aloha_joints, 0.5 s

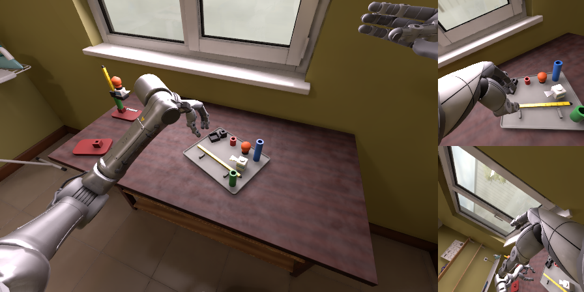R joints 23 68 8 115 -73 35 -105, 536 -239 540, 12 99 8, 99 -12 -2, 104, tips 9 -10 133, 25 112 135, 7 113 135, -11 113 131. L joints 37 30 -23 115 43 -88 38, 650 120 170, -7 -27 -96, -95 31 -2, 29, tips 15 -28 135, 26 -73 135, 7 -73 135, -11 -43 71. Torso joints 722. Base. Camera 136 6 622, 69 7 -72, 9 -100 0
[0.653, 0.520, -0.405, 2.003, 0.756, -1.529, 0.670, 0.28, 0.015, -0.028, 0.135, 0.026, -0.073, 0.135, 0.007, -0.073, 0.135, -0.011, -0.043, 0.071, 0.396, 1.182, 0.148, 2.009, -1.271, 0.614, -1.840, 1.00, 0.009, -0.010, 0.133, 0.025, 0.112, 0.135, 0.007, 0.113, 0.135, -0.011, 0.113, 0.131, 0.722, 0.000, 0.000, 0.000]

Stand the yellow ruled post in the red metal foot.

[0.657, 0.485, -0.630, 1.873, 0.660, -1.370, 0.387, 0.28, 0.015, -0.028, 0.135, 0.026, -0.073, 0.135, 0.007, -0.073, 0.136, -0.011, -0.043, 0.072, 0.396, 1.182, 0.147, 2.009, -1.271, 0.614, -1.840, 1.00, 0.009, -0.010, 0.133, 0.025, 0.112, 0.135, 0.007, 0.113, 0.135, -0.011, 0.113, 0.131, 0.722, 0.000, 0.000, 0.000]
